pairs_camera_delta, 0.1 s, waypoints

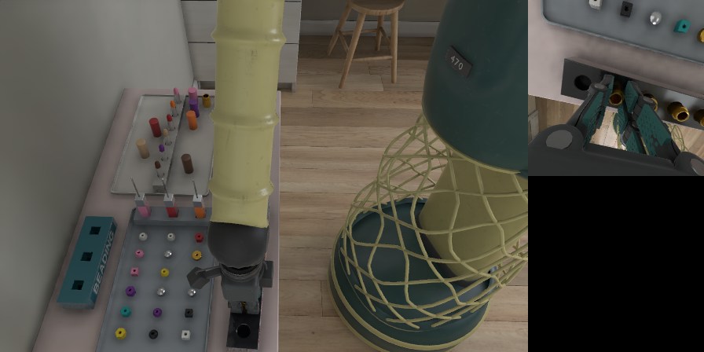R -34 222 759, 1 60 80, 8 -79 60, 19. Camera 796, 0 -61 -79

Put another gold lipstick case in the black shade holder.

position x=+0 y=+2 z=+2 rotation rx=+0.0 ry=+0.2 rz=+0.2 grip=+15
